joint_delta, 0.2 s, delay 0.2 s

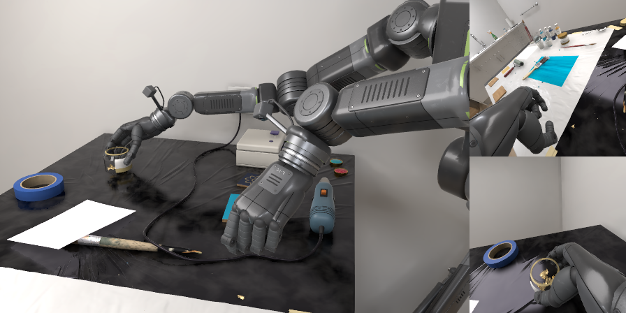R joints 30 51 -1 48 51 -32 50, 560 -697 43, 65 24 -72, 35 -94 0, 65, tips 15 7 125, 21 87 126, 4 88 126, -13 83 122, -28 83 109. L joints 98 5 -110 86 -124 70 -70, 540 -64 112, 3 -14 -99, -97 -24 0, 11, tips 17 -29 106, 18 -66 108, 6 -44 74, -10 -40 66, -21 -39 60. Torso joints 266. Camera 834 388 473, -47 -80 -37, -86 51 0

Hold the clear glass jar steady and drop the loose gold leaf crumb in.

R433515526677405415650485t501517499i500490500m500494499r500498500l500500500 Lt500500500i500500500m500500501r500500500l500500501
